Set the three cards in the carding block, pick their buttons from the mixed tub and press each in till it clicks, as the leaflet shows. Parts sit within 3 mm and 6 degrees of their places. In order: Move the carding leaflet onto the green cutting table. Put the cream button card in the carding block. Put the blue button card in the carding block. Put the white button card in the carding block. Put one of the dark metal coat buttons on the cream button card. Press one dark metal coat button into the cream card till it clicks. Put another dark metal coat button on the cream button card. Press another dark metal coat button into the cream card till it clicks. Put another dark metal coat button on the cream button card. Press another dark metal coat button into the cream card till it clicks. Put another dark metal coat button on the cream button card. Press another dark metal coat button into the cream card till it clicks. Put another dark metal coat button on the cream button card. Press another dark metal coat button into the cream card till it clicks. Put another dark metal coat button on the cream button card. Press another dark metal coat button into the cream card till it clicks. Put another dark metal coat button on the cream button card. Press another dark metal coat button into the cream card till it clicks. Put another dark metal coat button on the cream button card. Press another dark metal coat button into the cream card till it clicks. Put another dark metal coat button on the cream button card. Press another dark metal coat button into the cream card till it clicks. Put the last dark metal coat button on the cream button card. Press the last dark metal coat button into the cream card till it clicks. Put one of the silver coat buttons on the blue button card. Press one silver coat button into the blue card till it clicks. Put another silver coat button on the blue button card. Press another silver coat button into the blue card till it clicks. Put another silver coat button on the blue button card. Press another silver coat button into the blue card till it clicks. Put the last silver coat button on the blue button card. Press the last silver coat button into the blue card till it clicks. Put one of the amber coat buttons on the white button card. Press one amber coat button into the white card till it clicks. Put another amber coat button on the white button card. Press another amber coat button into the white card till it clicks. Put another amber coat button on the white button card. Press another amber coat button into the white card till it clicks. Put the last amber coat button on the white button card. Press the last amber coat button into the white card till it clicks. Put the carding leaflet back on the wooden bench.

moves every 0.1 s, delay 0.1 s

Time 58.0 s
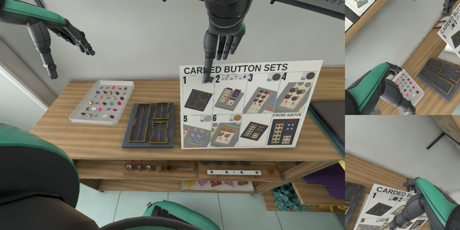C550 R526551336500600500537500593096t515488623i521606624m504606625r487607622l472604602e590520270 L436542333500600499462499407096t515512623i521394624m504394625r487393622l472396602e381548266 E522544

hold
E490500
E465500
E431500
E398501
E377501
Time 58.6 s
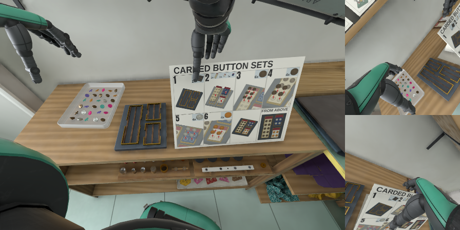C550 R514551338500600500527500596096t515488623i521606624m504606625r487607622l472604602e585519280 L426542325500600499472499404096t515512623i521394624m504394625r487393622l472396602e377548253 E516544

E373501
E388500
E419500
hold
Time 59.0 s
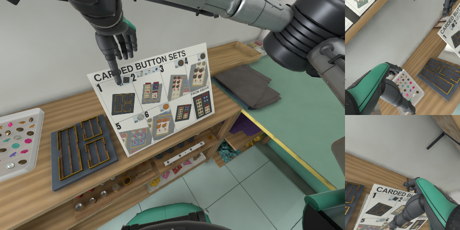C551 R462551331500600500478500598096t515488623i521606624m504606625r487607622l472604602e552519313 L390542277500600499522499402096t515512623i521394624m504394625r487393622l472396602e382548191 E487544

hold
hold
hold
hold
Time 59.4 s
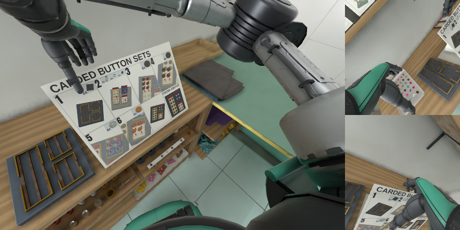C550 R446551324500600500463500593096t515488623i521606624m504606625r487607622l472604602e538519320 L384542259500600499537499407096t515512623i521394624m504394625r487393622l472396602e389548173 E478544

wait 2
R501497503t500505501i500495501m500494500r500495500l500496502
R502494507t500511501i500489501m500489500r500489500l500492504
R506491515498497499500t500511501i500488501m500488500r500488500l500492504
R509492523496494497500t500512500i500488500m500488500r500488500
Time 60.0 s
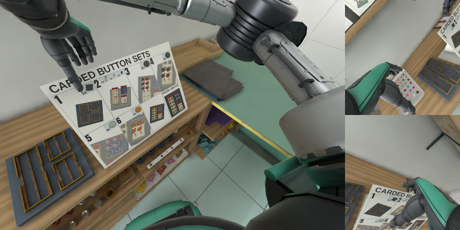C550 R446550325500600500463500593092t515493624i521600625m504601625r488601622l472600604e538519320 L384542259500600499537499407096t515512623i521394624m504394625r487393622l472396602e389548173 E478544

R514496533492490495500t500512500i500489500m500488500r500488500l501494503
R517501538489487493500t500512500i500489500m500488500r500488500l501490503
R520504542487484492500t500513500i500489500m500488500r500488500l500486502
R520506542487483491500t500506500i500493500r500493500l500489501
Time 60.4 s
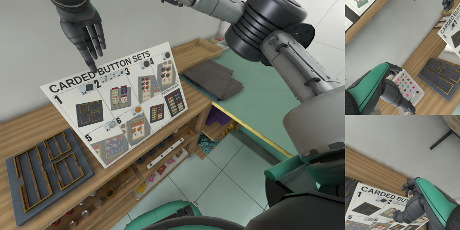C550 R452548336508599490451512587062t515508624i521585626m504585625r488586622l473591608e543520321 L384542259500600499537499407096t515512623i521394624m504394625r487393622l472396602e389548173 E478544

R518510536487485491500t500510499i500495499m500498499r500495500l500493500
R514513526489488492500t500499500i500498500m500498500r500498500l500499500
R511515514491493493500t500503500i500497500m500496500r500496500l500497500
R508517505492497493500t501509499i500494500m500497500r500497500l500497500
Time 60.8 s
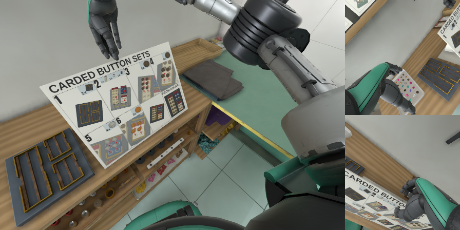C550 R460552350523594475438534571045t515518624i521577625m504578625r488578622l473580609e542522321 L384542259500600499537499407096t515512623i521394624m504394625r487393622l472396602e389548172 E478544

R506518499493499493500t502526494i500486497m500493498
R504517496494499494500t500501500i500499500m500499500
R503513496496500496500t499492502i500504501
R502508498497500497500t499486503
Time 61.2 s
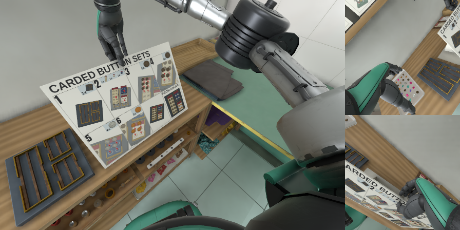C550 R463559351533588466439547564021t516533621i521567624m504572624r488575622l473577609e539524321 L384542259500600499537499407096t515512623i521394624m504394625r487393622l472396602e389548173 E478544

hold
hold
R500500499
hold
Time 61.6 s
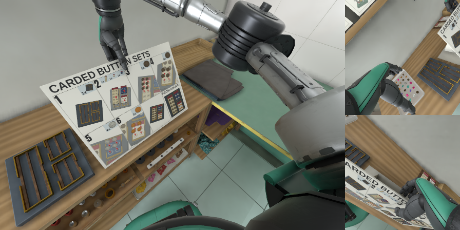C550 R463561350535586464441550563039t515520624i521574626m504574625r488575622l473577609e538525321 L384542259500600499537499407096t515512623i521394624m504394625r487393622l472396602e389548173 E478544

Rt500504500i500496500m500498500r500497500l500498500
Rt500506500i500494500m500495500r500495500l500496500
Rt500506500i500494500r500495500l500496500
Rt500505500i500494500m500495500r500495500l500496500
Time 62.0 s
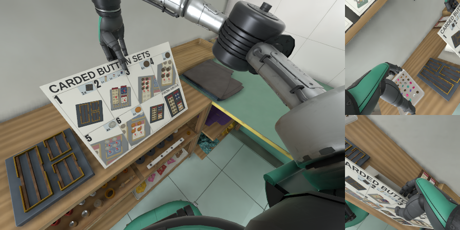C550 R463561350535587464441550563034t515522624i521571626m504572625r488572622l472575609e538525321 L384542259500600499537499407096t515512623i521394624m504394625r487393622l472396602e389548173 E478544

Rt500504500i500494500m500495500r500495500l500495500
Rt500504500i500494500m500495500r500495500l500495500
Rt500504500i500494500m500495500r500495500l500495500
Rt500504500i500494500m500495500r500495500l500495500
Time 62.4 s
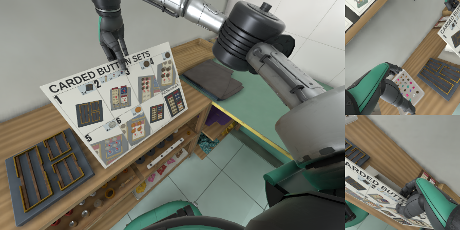C550 R463561350535587464441550563022t515528624i521563626m504566625r488566622l472569609e538525321 L384542259500600499537499407096t515512623i521394624m504394625r487393622l472396602e389548173 E478544

Rt500504500i500494500m500495500r500495500l500495500
Rt500505500i500493500m500495500r500495500l500494500
Rt500505500i500493500m500495500r500494500l500494500
Rt500505500i500494499m500495500r500494500l500494500
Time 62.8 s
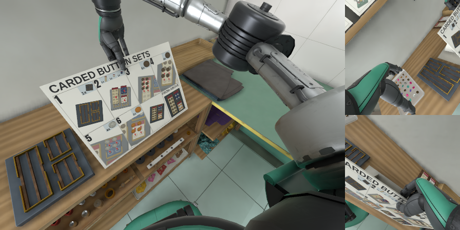C550 R463561350535587464441550563010t515533625i521556626m504560625r488560622l472563609e538525321 L384542259500600499537499407096t515512623i521394624m504394625r487393622l472396602e389548173 E478544

Rt499505500m500495500r500494500l500494500
Rt499505500m500495500r500495500l500494500
Rt500502499m500499500r500496500l501495500
Rt502517493i499489496m500497498r500494500l501494500
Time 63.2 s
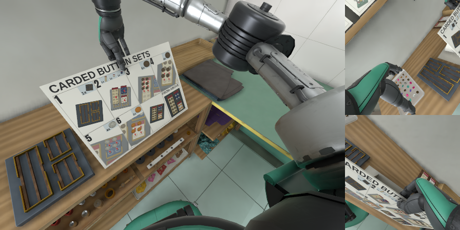C550 R463561350535587464441550563001t515537625i521552626m504553625r488553622l472555610e538525321 L384542259500600499537499407096t515512623i521394624m504394625r487393622l472396602e389548173 E478544

Rt504532483i498481491m500493495r501494497
Rt506542475i497475487m501490494r501492496
Rr502491496l501497499
Rm501492496r501493496l501496498
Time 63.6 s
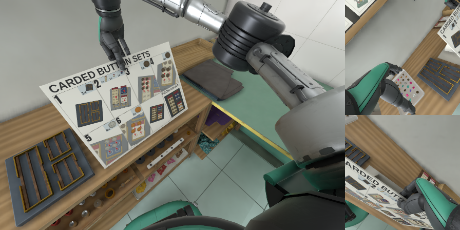C550 R463561350535587464440550563000t515539624i521551625m504552624r487551622l472551610e538525321 L384542259500600499537499407096t515512623i521394624m504394625r487393622l472396602e389548172 E478544

Rr502492496
hold
Ri497475487
R500499500
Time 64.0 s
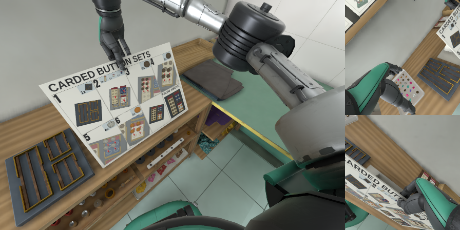C550 R463561350535587464440550563000t516539624i521551626m505551624r488551622l472550609e538525321 L384542259500600499537499407096t515512623i521394624m504394625r487393622l472396602e389548172 E478544

R500497500
R500495500
R500490500
R501487500
R503483499i497474486r501494497l502499500
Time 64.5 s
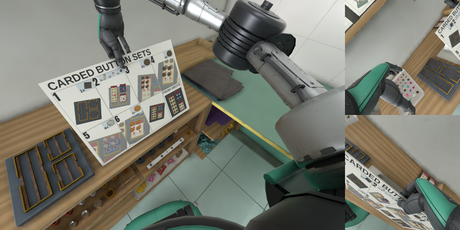C550 R463559350535587464440550563000t516540624i521551626m505551624r488550622l472549609e538524321 L384542259500600499537499407096t515512623i521394624m504394625r487393622l472396602e389548172 E478544

R504481499
R506479499
R508479499
R509480499
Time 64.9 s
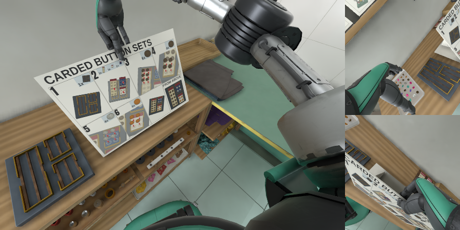C550 R465551350535587464440550563000t516539624i521551626m505551624r488549621l474548609e538521320 L384542259500600499537499407096t515512623i521394624m504394625r487393622l472396602e389548172 E478544

R509482500
R507486500
R504491499t505540476m500494497l499499500
R502495499
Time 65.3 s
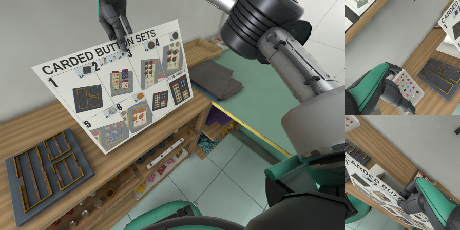C550 R468545350535587464441550563000t516539624i521551626m505551624r488549621l474548609e540518320 L384542259500600499537499407096t515512623i521394624m504394625r487393622l472396602e389548173 E478544

hold
hold
hold
R504499502500501500500
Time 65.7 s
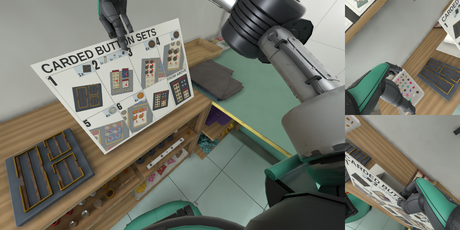C550 R469545350535587464441550563000t516539624i521551626m504551624r488549621l473547609e540517320 L384542259500600499537499407096t515512623i521394624m504394625r487393622l472396602e389548172 E478544

R510498506500503500500
R518498513499505500500
R526497518499508501500
R534497523499510501500
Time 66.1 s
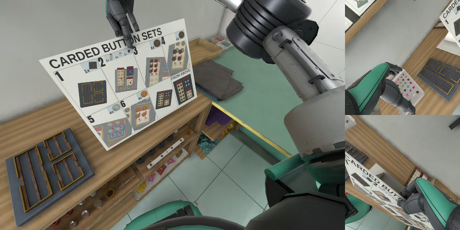C550 R473544353532587462444550566000t516539624i521551626m504551624r488549621l473547609e543518321 L384542259500600499537499407096t515512623i521394624m504394625r487393622l472396602e390548173 E478544

R540496527499511501500
R544496528498512501500
R546496527499513502500
R547497523499513501500
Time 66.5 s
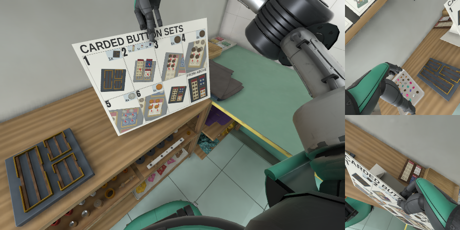C550 R489543364524587456454550573000t516539624i521551626m504551624r488549621l473547609e553518322 L384542259500600499537499407096t515512623i521394624m504394625r487393622l472396602e389548172 E478544

R549498520499512501500i497473485m500495497
R550498516500511500500
R551498513500511500500
R552498510500512499500
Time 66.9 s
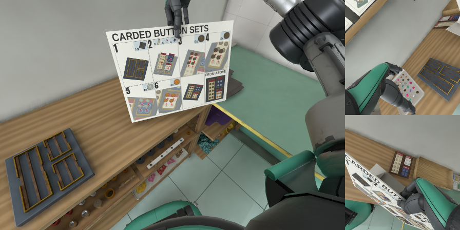C550 R509543372514587453466549580000t516539624i521551626m504551624r488549621l473547609e566519321 L384542259500600499537499407096t515512623i521394624m504394625r487393622l472396602e389548172 E478544

R552499509499512499500
R553499508500511500500
R553499507500511500500
R553499504500512500500
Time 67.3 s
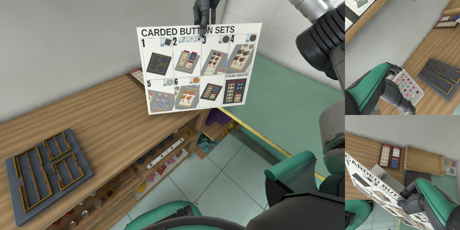C550 R530543375506587451480549585000t516539624i521551626m504551624r488549621l473547609e579521318 L384542259500600499537499407096t515512623i521394624m504394625r487393622l472396602e389548172 E478544

R553499502499512499500
R553498500499511499500
R553498499500511500500t504539477m501496499
R553499498500512500500
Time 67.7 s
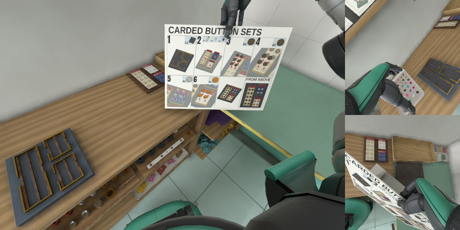C550 R552543376498587450494550587000t516539624i521551626m504551624r488549621l473547609e591522312 L384542259500600499537499407096t515512623i521394624m504394625r487393622l472396602e389548172 E478544

R553499496500512500500
R552499494500512500500
R552498492500512500500
R551499490499512499500
